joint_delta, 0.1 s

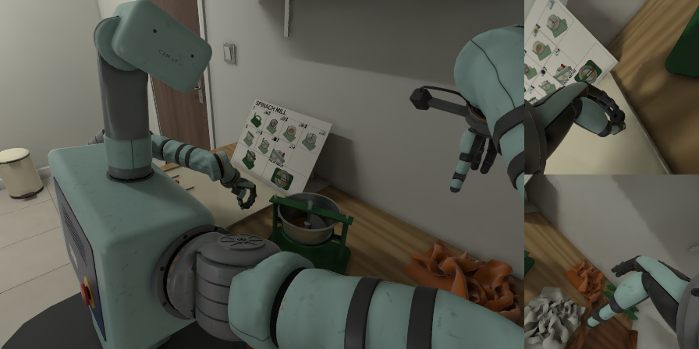R joints 80 99 -32 111 130 -109 74, 441 -346 397, 0 0 -100, 100 0 0, 81, tips 13 -10 103, 18 89 104, 3 89 105. L joints 47 66 -54 133 62 -100 111, 432 209 48, 0 0 -100, -100 -8 0, 19, tips 12 -21 104, 18 -53 105, 3 -52 105. Torso joints 231. Base. Camera -69 -441 629, 57 65 -50, 75 -66 0

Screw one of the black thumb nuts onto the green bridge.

R500500500500500500499500 L510497501506517483511485t501487497i500508498m500503499 B500500500
